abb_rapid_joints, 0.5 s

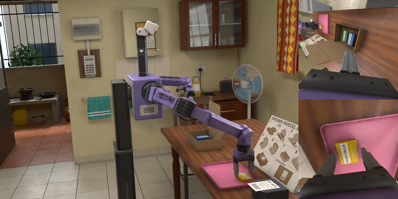R joints 73 76 78 80 -69 -73 -68, 459 -527 795, 0 0 -100, -100 -5 0, 72. L joints 75 83 100 108 -27 -83 38, 447 269 1006, -1 -70 -71, 1 71 -70, 0. Torso joints 782. Base. Camera -240 -1903 1476, 16 97 -18, 98 -18 -6
T_ROB_R: MoveAbsJ [73.3,75.7,78.0,79.9,-69.1,-72.6,-68.5], vmax, fine, tool0;
T_ROB_R: g_MoveTo 71.7;
T_ROB_L: MoveAbsJ [74.6,82.8,99.7,107.9,-26.8,-82.6,38.0], vmax, fine, tool0;
T_ROB_L: g_MoveTo 0.0;
Set_torso [781.7];
Set_base [0.0,0.0,0.0];

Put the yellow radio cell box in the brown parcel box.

T_ROB_R: MoveAbsJ [71.5,73.5,76.7,77.1,-69.4,-69.0,-70.3], vmax, fine, tool0;
T_ROB_R: g_MoveTo 67.7;
Set_base [-0.1,0.0,0.0];
